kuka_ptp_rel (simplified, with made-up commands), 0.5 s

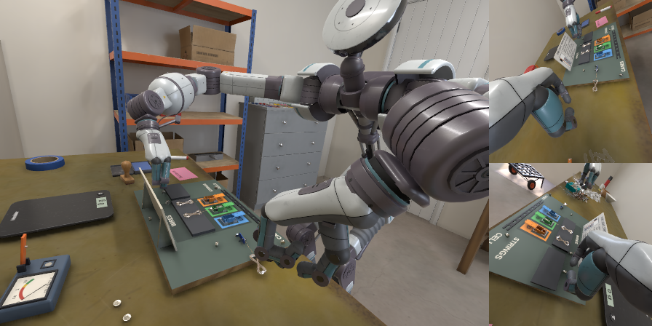R joints 129 49 -105 94 -59 51 126, 758 -158 45, 0 0 -100, 10 100 0, 3, tips 24 42 133, 27 75 135, 8 54 93. L joints 136 73 -106 107 112 -52 -36, 694 340 106, 0 0 -100, -50 87 0, 3, tips 24 -42 133, 27 -76 136, 9 -54 93. Torso joints 289. Base. Camera 918 526 357, -53 -79 -31, -84 53 9

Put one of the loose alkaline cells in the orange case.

R: PTP_REL {A1 -1.60, A2 -0.18, A3 0.12, A4 -0.08, A5 0.01, A6 -0.08, A7 -2.41}
L: GRIP(3.0)
